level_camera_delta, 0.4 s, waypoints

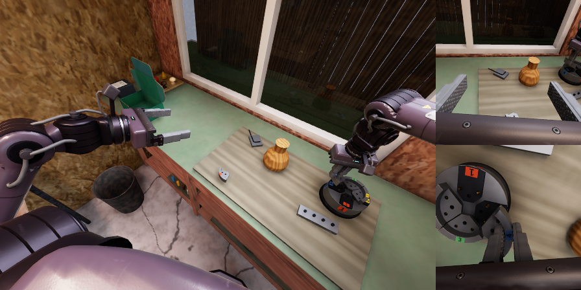R 413 507 325, 0 100 0, -96 0 29, 11. L -118 301 360, 78 31 54, 58 -4 -81, 110. Base. Camera 638, 0 74 68, 100 0 0

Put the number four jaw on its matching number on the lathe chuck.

R514509489500532500489 L500500501500500500500 B500501500
